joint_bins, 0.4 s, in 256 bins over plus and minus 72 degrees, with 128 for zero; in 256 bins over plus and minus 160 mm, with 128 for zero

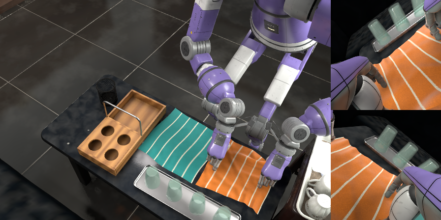R joints 45 11 -63 93 -20 -65 59, 389 59 452, 0 0 -100, 98 20 0, 32, tips 15 14 124, 15 79 125, 7 44 74, -10 40 66. L joints 14 40 -27 113 -11 -47 59, 348 228 453, 0 0 -100, -100 -8 0, 32, tips 15 -14 124, 15 -79 126, 6 -44 74, -10 -40 66. Torso joints 231. Base. Camera 958 252 1485, -49 -38 -79, -61 79 0

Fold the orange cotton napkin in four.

128 128 128 127 128 129 128 82 129 129 128 128 128 128 128 128 128 128 128 128 128 127 128 127 127 129 128 83 128 127 128 128 128 128 128 128 128 128 128 128 128 128 128 128
